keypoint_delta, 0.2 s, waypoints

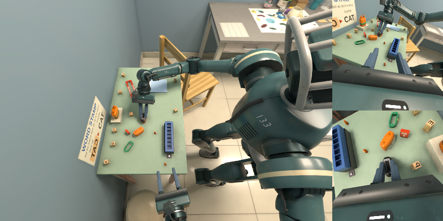R -102 707 377, -5 75 -66, -99 4 13, 16. L 18 617 80, -20 28 94, 98 -1 21, 49. Base. Camera 744, 2 86 50, 100 -3 0

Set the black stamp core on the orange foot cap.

R506502496477505507507502504
